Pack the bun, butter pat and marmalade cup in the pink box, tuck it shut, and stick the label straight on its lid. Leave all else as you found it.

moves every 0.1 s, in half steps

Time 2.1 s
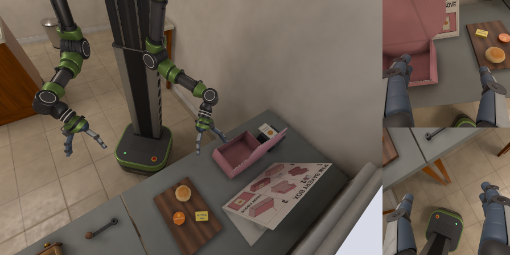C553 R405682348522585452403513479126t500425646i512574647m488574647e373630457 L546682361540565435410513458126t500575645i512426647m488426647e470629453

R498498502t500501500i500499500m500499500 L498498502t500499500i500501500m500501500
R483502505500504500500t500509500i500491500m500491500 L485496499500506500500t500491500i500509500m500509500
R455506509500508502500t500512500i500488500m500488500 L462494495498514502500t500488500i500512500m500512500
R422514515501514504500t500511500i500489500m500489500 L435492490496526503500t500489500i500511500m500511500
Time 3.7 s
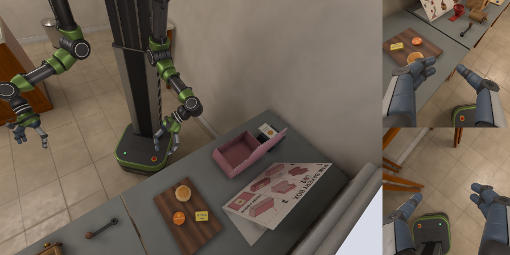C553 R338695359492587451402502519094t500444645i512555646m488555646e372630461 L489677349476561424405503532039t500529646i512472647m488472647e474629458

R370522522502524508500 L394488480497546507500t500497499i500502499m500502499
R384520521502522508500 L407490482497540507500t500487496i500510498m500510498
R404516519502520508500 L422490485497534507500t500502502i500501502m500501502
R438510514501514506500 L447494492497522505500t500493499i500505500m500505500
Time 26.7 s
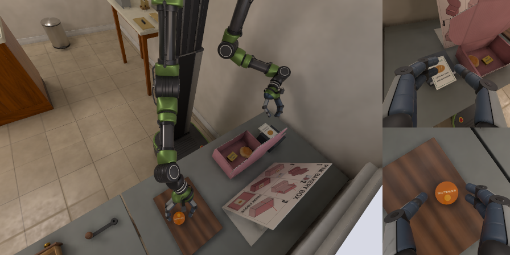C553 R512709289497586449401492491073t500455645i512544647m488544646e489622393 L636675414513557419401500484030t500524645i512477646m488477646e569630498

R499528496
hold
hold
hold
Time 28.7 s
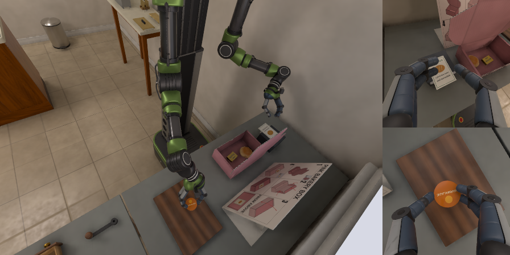C553 R526703303501587451402492483042t500470645i512527646m488531647e491627406 L636675414513557419401500484030t500524645i512477646m488477646e568630498

R591478602502486500500
R590474603500486500500
R590468603498486500500
R590462603498488500500
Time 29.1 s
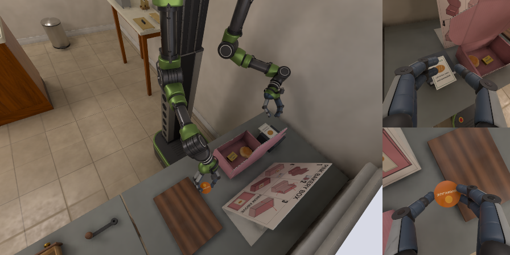C553 R542699320505587451403491475042t500470645i512527646m488531647e490629420 L636675414513557419401500484030t500524645i512477646m488477646e569630498

R589460601498490500500
R591462598498490500500
R594464596498488500500
R596470595498488498500
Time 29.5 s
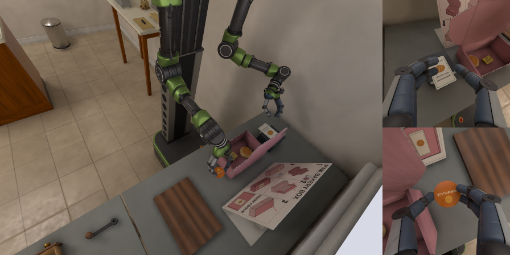C553 R558692337507587451405490470042t500470645i512527646m488531647e488630428 L636675414513557419401500484030t500524645i512477646m488477646e569630498

R598476595498488498500
R602488592500488498500
R605500587500488498500
R603524580502488498500
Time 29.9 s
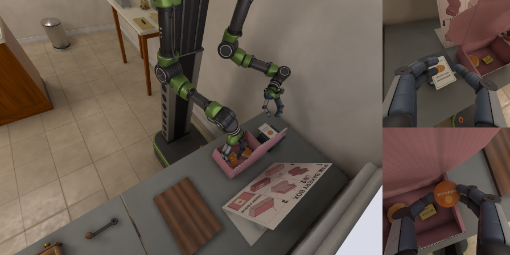C553 R573691350510586450407490464042t500470645i512527646m488531647e488630429 L636675414513557419401500484030t500524645i512477646m488477646e569630498

R597552567501488496500
R583582547502490498500
R564604524
R544608504500496498500
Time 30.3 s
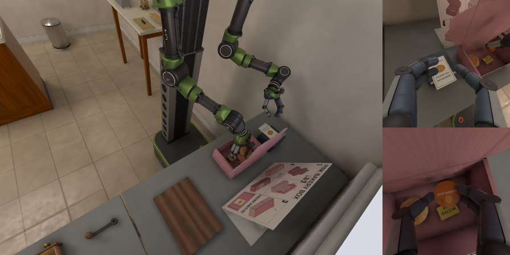C553 R590705359513586451409491459042t500470645i512527646m488531647e496630424 L636675414513557419401500484030t500524645i512477646m488477646e569630498

R523598493
R510570490
R500538492
hold
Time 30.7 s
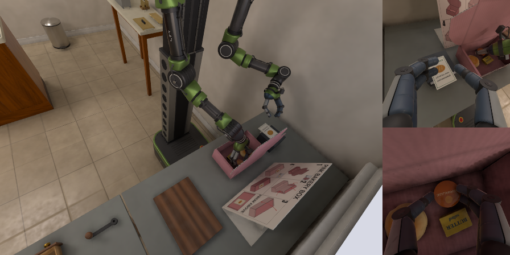C553 R593716358514586451410491458042t500470645i512527646m488531647e503628420 L636675414513557419401500484030t500524645i512477646m488477646e569630498

hold
hold
hold
Rt500505499m500493498 L491488487500504498500
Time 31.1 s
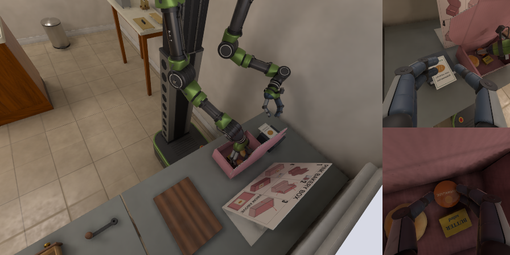C553 R592716358514586451410491458042t500470645i512527646m488531647e503628419 L636675414513557419401500484030t500524645i512477646m488477646e569630498

R496496503t500502500i500499500m500498500 L483476475499510496500t500496499i500503499m500503499
R493476505t500499500i500501500m500501500 L471460459498516492500t500499500i500501500m500501500
R488448511502498500500t500498500i500502500m500502500 L463450448496520491500t500495498i500504499m500504499
R482412512499494496500t500496500i500504500m500503500 L456444441496522489500t500501501i500499501m500499501
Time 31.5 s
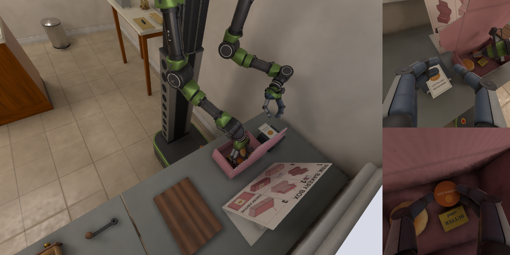C553 R591712359515586452410492458045t500468645i512528646m488533647e501629421 L632668407508556418400504493025t500521644i512479646m488479646e570630498

R469388510499488494500t500496500i500505500m500504500 L453442438493522487500i500499501m500499501
R455382501496478491500t500492500i500510501m500506500 L449442439493522487500
R442390487496470489500 L447444439493520487500
R433414470493464485500 L447444439491520487500
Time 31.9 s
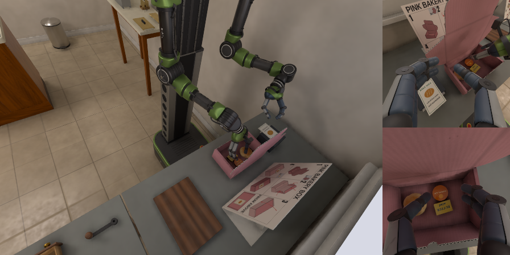C553 R584693358526584453416496446060t500461645i512537647m488538647e490630428 L623659396502553415401512505028t500523646i512478647m488478647e572630497

R431436459493460483500i500503500 L447446439491518487500
R427460451492458481500 L447446437491518487500
R426472447492458481500 L449448437491518487500
R422476446490458482500 L451448436491520487500
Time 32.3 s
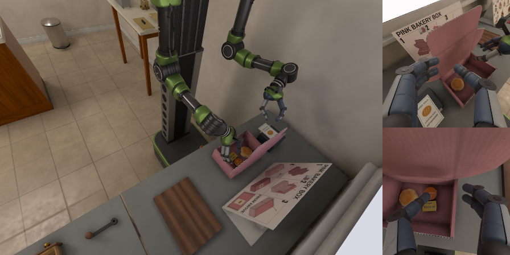C553 R572685350546578458431501427062t500460645i512539647m488539647e485630431 L614650385497549413403520515028t500523646i512478647m488478647e575630495

R420472444488460480500 L454446434494522489500
R425466439488460478500 L462444430496524489500
R434462432488460478500 L469444427498526488500
R450462422488460480500 L479446423502528489500
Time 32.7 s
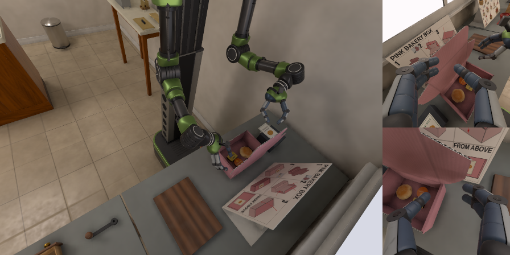C553 R560679340565568466451503413062t500460645i512539647m488539647e488630426 L608640373488547413408527528028t500523646i512478647m488478647e581630487

R463466416488460480500 L486450419504530491500
R477470417488460482500 L492458420506530491500
R489472425488462482500 L493468424507528493500
R509476451491468485500 L488486439507522493500
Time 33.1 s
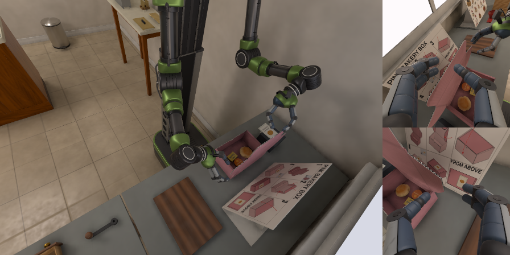C553 R557674326579558478473501404062t500460645i512539647m488539647e491627407 L606634359476552418416530544028t500523646i512478647m488478647e591626470

R524482479494476489500 L486500458
R524488499 L488506480502506498500
hold
hold
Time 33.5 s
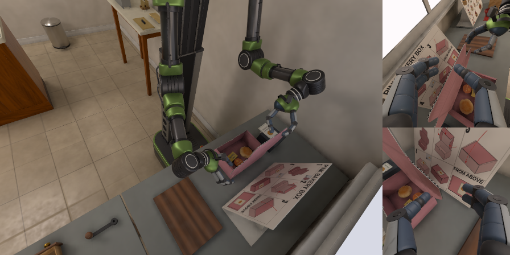C553 R560673325582554484481500402062t500460645i512539647m488539647e493625399 L604635355473553420418531548028t500523646i512478647m488478647e593624464

R501498504
hold
hold
hold
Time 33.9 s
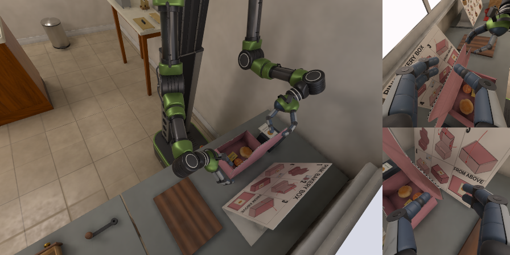C553 R561673325582555484481500402062t500460645i512539647m488539647e493625399 L604635355473553420418531548028t500523646i512478647m488478647e593624464

R500498502t500504500i500496500m500496500 L502516502502500502500
Rt500512500i500488500m500488500 L504532501
R503498504t500512500i500488500 L504546501
R504498501t500512500i500488500m500488500 L503552504
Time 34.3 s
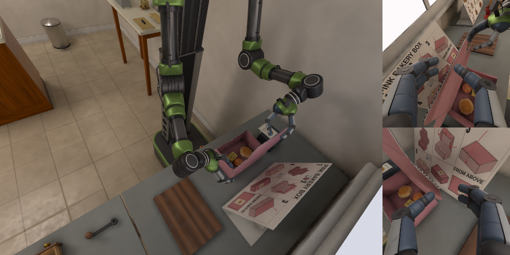C553 R561673325582555484481500402042t500470646i512529647m488529647e493625399 L605640354473554420418530548028t500523646i512478647m488478647e593624464

Rt500503499i500497499m500496499 L501552504
Rt500503500i500497500m500496500 L501546504
Rt500502499i500498499m500497499 L498528502
Rt500506499i500495499m500495499 L498512502
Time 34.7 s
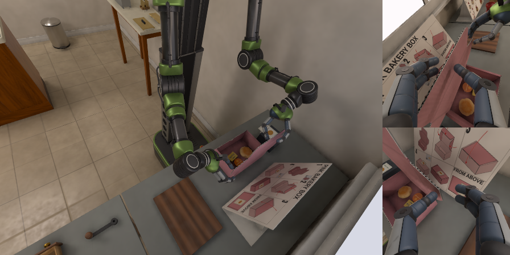C553 R561673324582555484481500402033t500475645i512525646m488524647e493624399 L605648354472554420418530548028t500523646i512478647m488478647e592624465

Rt500501500i500499500m500499500
Rt500503500i500498500m500497500
Rt500499500i500501500m500500501
Rt500499501i500500501m500501501
Rm500502500
Rm500501500
R499498504
hold
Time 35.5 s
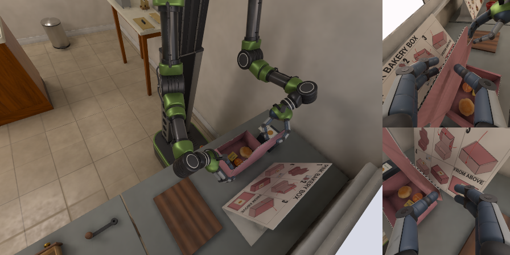C553 R561673325582555484481500402031t500476646i512523647m488523647e493624399 L605648354473554420418530548028t500523646i512478647m488478647e592624465

hold
hold
R498498502 Lt500495500i500505500m500505500
hold
Lt500494500i500506500m500506500
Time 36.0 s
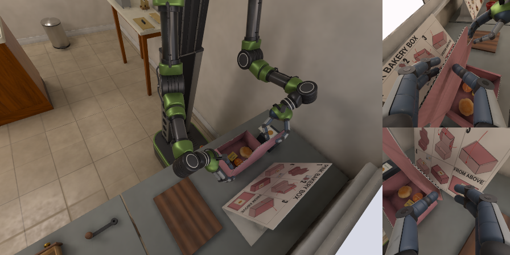C553 R561673325582555484481500402031t500476646i512523647m488523647e493625399 L605648354473554420418530548021t500519646i512482647m488482647e592624465

Lt500494500i500506500m500506500
Lt500495500i500506500m500506500
Lt500494500i500506500m500506500
Lt500494500i500506500m500506500
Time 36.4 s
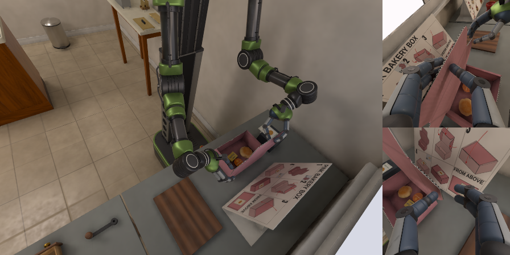C553 R561673325582555484481500402031t500476646i512523647m488523647e493625399 L605648354473554420418530548009t500514646i512487647m488487647e592624465

Lt500494500i500506500m500506500
Lt500494500i500506500m500506500
Lt500494497i500504498m500504498
Lt500484491i500513493m500513493
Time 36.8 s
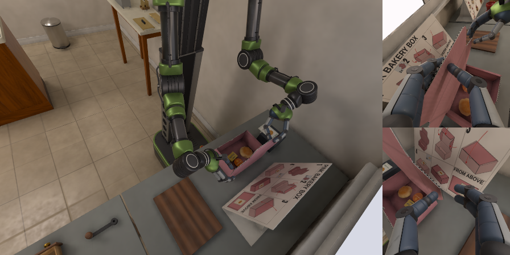C553 R561673325582555484481500402031t500476646i512523647m488523647e493625399 L605648355473554420418530548001t500510646i512491647m488491647e592624465

Lt500474483i500521488m500520488
Lt500473482i500523487m500523487
L497498507495502497500t500474484
L494498511491502494500t500475485
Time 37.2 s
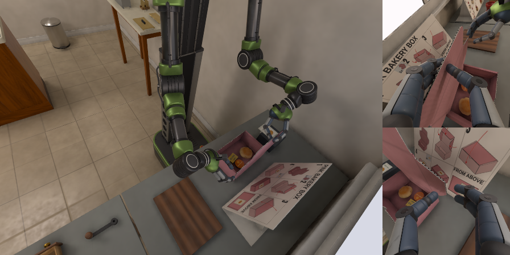C553 R561673325582555484481500402031t500476646i512523647m488523647e493625399 L604648355472553420418531549000t500507644i512492646m488493646e592624466

L491500518486504491500
L488500521484506489500
L486502521483506487500
L486504521483506487500
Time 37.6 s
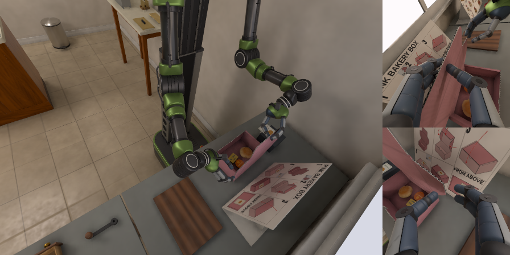C553 R561673325582555484481500402031t500476646i512523647m488523647e493625399 L603648357473548417421539548000t500507644i512492646m488493646e590626470

L486504521483506485500
L486504523483506485500
L488506523481506485500
L488506523481506485500
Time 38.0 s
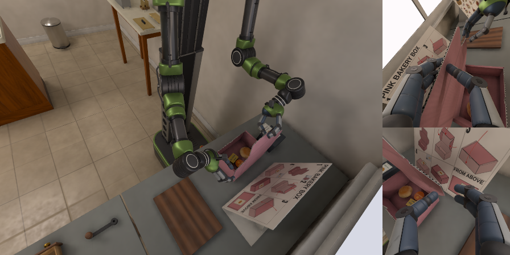C553 R561673325582555484481500402031t500476646i512523647m488523647e493625399 L601649360474542413427550546000t500507644i512492646m488494645e586628476

L488508521481506485500i500524487m500520490
L486508521483506485500
L486510521483506485500
L488512523482506483500
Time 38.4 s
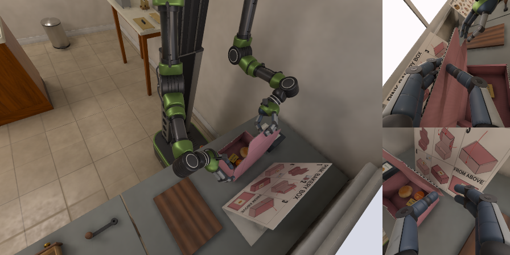C553 R561673325582555484481500402031t500476646i512523647m488523647e493625399 L598650363474535410433561543000t500507644i512491647m488494645e583629482

L490512520482506483500
L491514518482508481500
L491514518482508479500t500476485i500526485
L493518518481508477500
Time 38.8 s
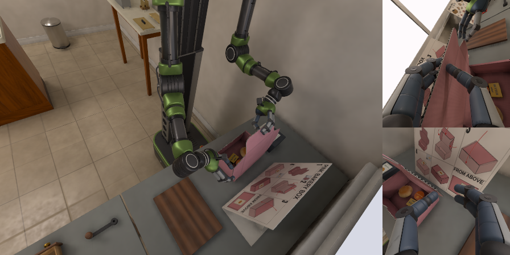C553 R561673325582555484481500402031t500476646i512523647m488523647e493624399 L596651366473526407443573537000t500507644i512491647m488494645e580630487

L493520518481508475500
L493522516480510471500
L493526516479510467500
L493530516477510466500
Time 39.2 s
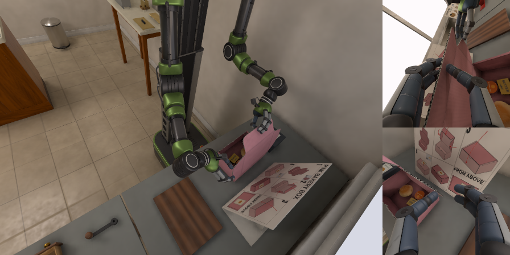C553 R561672325582555484481500402031t500476646i512523647m488523647e493624399 L595654369471519406459586530000t500506644i512491646m488494645e578630491

L493534514477508464500
L494534513476508462500
L496534511476506462500
L498534511476504460500
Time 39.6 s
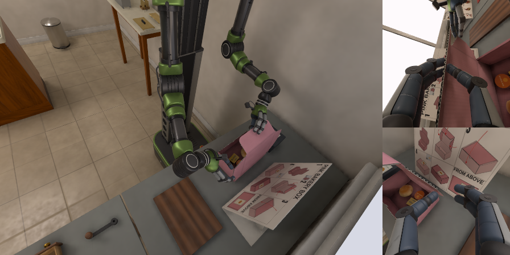C553 R561673325582555484481500402031t500476646i512523647m488523647e493624399 L593658370470512405477595519000t500507644i512492645m488494645e575630496

L498534509476504460500
L498534509478502460500
L499534506480500459500t500476486i500523487
L501534504484498458500
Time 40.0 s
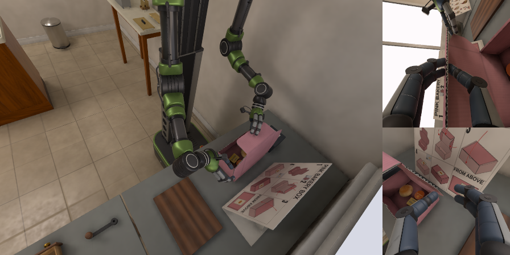C553 R561673325582555484481500402031t500476646i512523647m488523647e493624399 L593664371471505404504600504000t500507644i512493645m488494645e573630501

L502534502485496456500
L502534500485494456500
L504534497486492458500
L505532495486490458500
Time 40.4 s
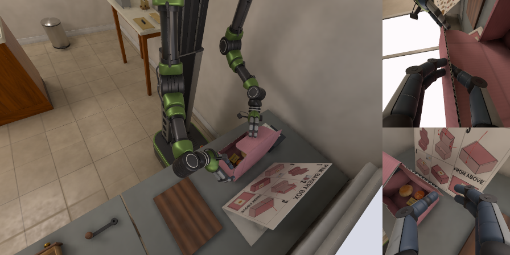C553 R561673325582555484481500402031t500476646i512523647m488523647e493624399 L594668370475502403529596495000t500508645i512494645m488494645e573630503

L507532493486488458500t500474484i500521489
L507532493486486460500
L507528493487486464500
L505524493489488474500
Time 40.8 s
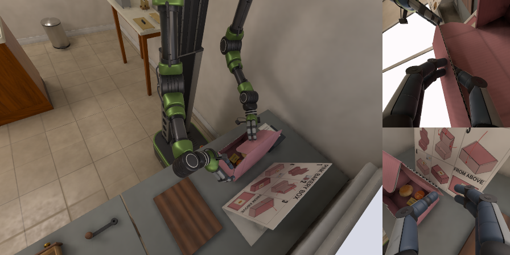C553 R561672325582555484481500402031t500476646i512523647m488523647e493624399 L595672368483497401551586489000t500509645i512494645m488493645e573630504

L502514498498494490500
L500502502508502509500
L499492504517508525500
L497484507523512534500
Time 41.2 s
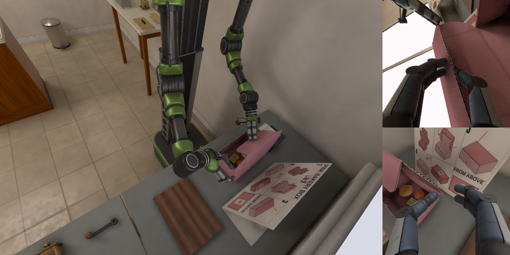C553 R561673325582555484481500402031t500476646i512523647m488523647e493624399 L595671368482499402546588491000t500509645i512494645m488493645e574630503

L496480509524512538500t500472482i500520490
L497476507522512540500
L499474504520510541500
L500472502520508541500
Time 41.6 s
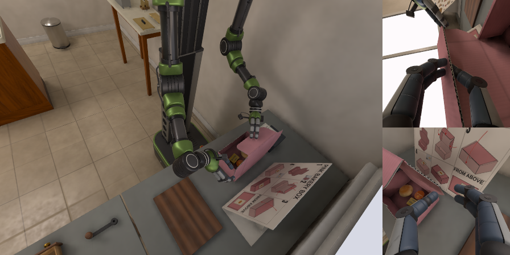C553 R561673325582555484481500402031t500476646i512523647m488523647e493624399 L595667369475506403525597500000t500508645i512495645m488494645e573630502

L500470502520506541500
L502470500518504541500
L504470497518502541500
L505470495518502541500
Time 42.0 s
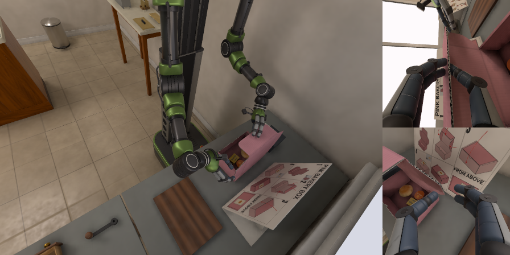C553 R561673325582555484481500402031t500476646i512523647m488523647e493625399 L595663368472510405501599510000t500508645i512494645m488494645e574630499

L505470493522500540500
L507470493524498538500
L507472493523498532500
L507476493518498527500
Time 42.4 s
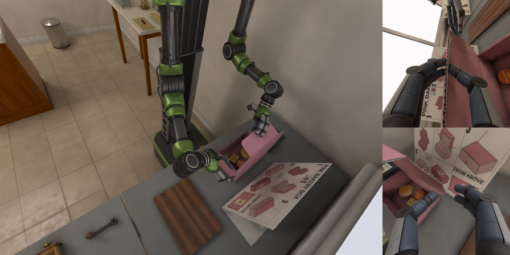C553 R561673325582555484481500402031t500476646i512523647m488523647e493625399 L596658367470517406480595523000t500507644i512494645m488494645e577630493

L503484495511498516500
hold
hold
hold
hold
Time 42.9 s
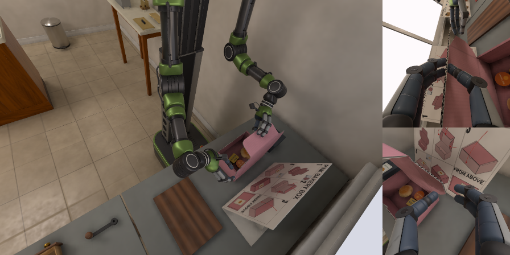C553 R561673325582555484481500402031t500476646i512523647m488523647e493625399 L597657366470519407475593527000t500507644i512494645m488494645e578630491

Lt500486493i500511495m500510496
Lt500499500i500501500m500501500
Lt500501500i500499500m500499500
Lt500502500i500498500m500497500
Lt500503499i500497499m500496499
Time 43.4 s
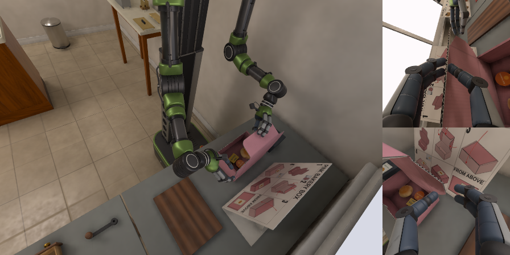C553 R561673325582555484481500402031t500476646i512523647m488523647e493625399 L597657366470518407475593527001t500510645i512491646m488492646e578630491

Lt500508500i500492500m500491500
Lt500514500i500486500m500487500
Lt500511501i500488501m500489501
L501498504
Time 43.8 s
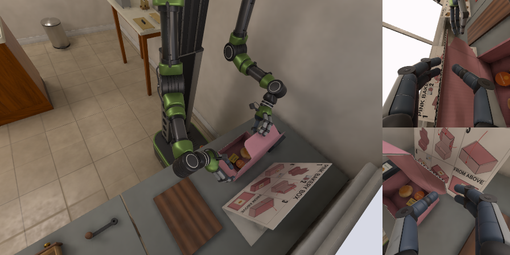C553 R561673325582555484481500402031t500476646i512523647m488523647e493625399 L596657366470518407475593527024t500521645i512480646m488481646e578630491

hold
Lt500501500m500498500
Lt500501500
L498496509500500502500m500499500
L496492519
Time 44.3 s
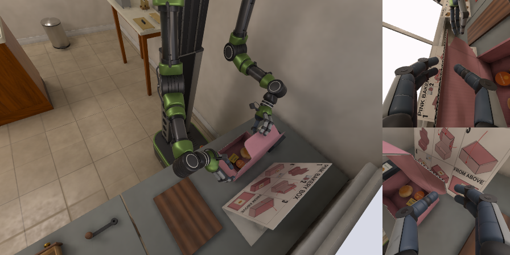C553 R561673325582555484481500402031t500476646i512523647m488523647e493625399 L597657366470518407475593527029t500524645i512477646m488477646e578630491

L494484540501498504500
L497476566504496507500
L506468582507490515500
L519468586511486524500
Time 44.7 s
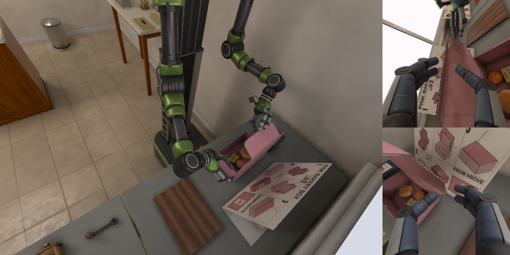C553 R561673325582555484481500402031t500476646i512523647m488523647e493625399 L596653376471519406470591528030t500524645i512477646m488477646e574630498

L534472577512482532500
L545480562515480536500
L552490549515478536500
L557498540515478536500
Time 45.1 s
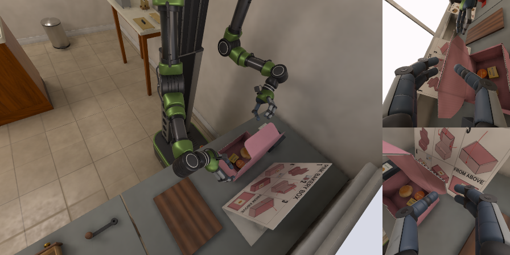C553 R561673325582555484481500402031t500476646i512523647m488523647e493624399 L602650386477522405452582531030t500524645i512477646m488477646e570630502

L560506535515478536500
L563512530516478538500
L567522528518480537500
L568532525517480535500
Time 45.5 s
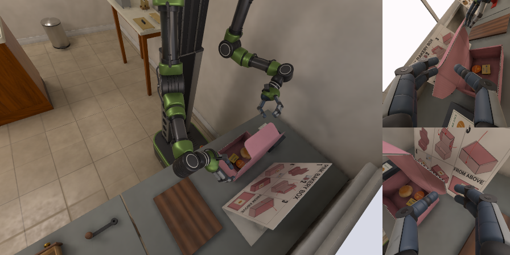C553 R561673325582555484481500402031t500476646i512523647m488523647e493625399 L614652392485528405430564530030t500524645i512477646m488477646e572630498

L573540520517478535500
L574546514517478535500
L575546510517478535500
L576548505517478535500
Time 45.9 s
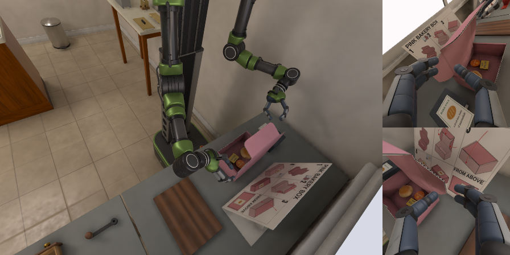C553 R561673325582555484481500402031t500476646i512523647m488523647e493625399 L627659395490535407414545526030t500524645i512477646m488477646e578630493

L575546499517478535500
L573544496517478535500
L567542489517478535500
L560540482517478535500
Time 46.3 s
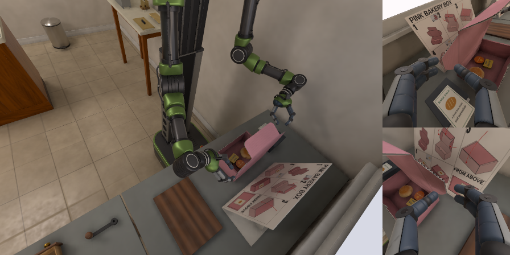C553 R561673325582555484481500402031t500476646i512523647m488523647e493625399 L640667394493542410404523518030t500524645i512477646m488477646e588629487

L542534473516480531500
L516524466513484524500
L494514469509490515500
L490506480
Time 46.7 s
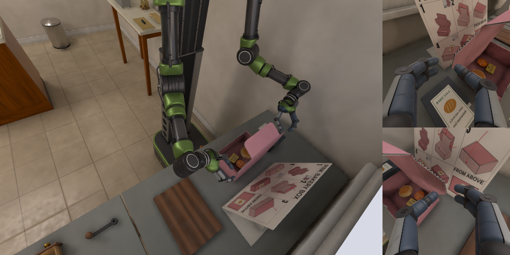C553 R561673325582555484481500402031t500476646i512523647m488523647e493625399 L645672389495548413401507510030t500524645i512477646m488477646e594628482

hold
hold
hold
hold
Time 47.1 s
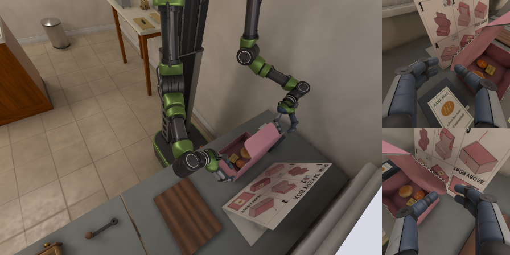C553 R561673325582555484481500402031t500476646i512523647m488523647e493625399 L644673387495549413401505509030t500524645i512477646m488477646e594628482

R511500492497494496500 L490498490502500502500
R523502483493488495500 L481498477505500505500
R540500496493488495500 L469496465505500505500
R552498516495492497500 L462498465
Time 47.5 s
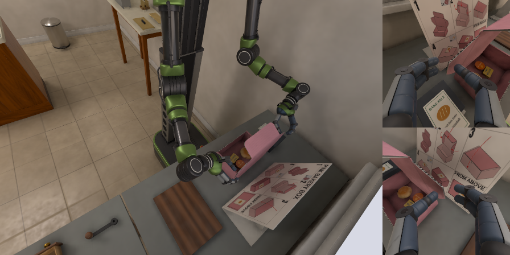C553 R566673323584552487486497401031t500476646i512523647m488523647e495623395 L641673383494551414400503509030t500524645i512477646m488477646e594627481

R556496536 L461498467
R551496541500498500500 L465498476
R533496532 L477496486
R516498519 L487498494
